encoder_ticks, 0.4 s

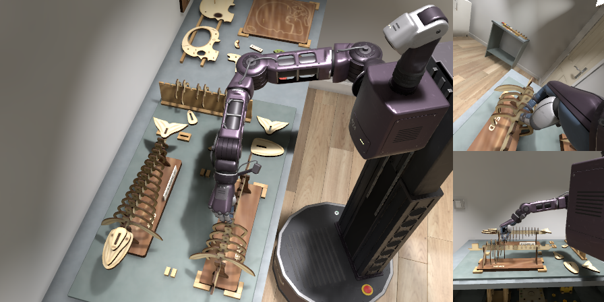R joints 83 18 -96 86 86 -38 12, 510 113 181, -11 16 -98, 52 85 8, 0, tips 13 34 104, 15 44 105, 6 38 53, -9 35 47, -18 35 43. Torso joints 739. Base. Camera 637 659 1289, -12 -57 -81, -98 21 0
2991,2258,953,3030,3027,1612,2181,0,13,34,104,15,44,105,6,38,53,-9,35,47,-18,35,43,739,0,0,2048

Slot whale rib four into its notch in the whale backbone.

2980,2253,948,3020,3021,1617,2177,0,16,51,97,17,27,97,6,38,53,-9,36,47,-18,35,43,738,0,0,2048
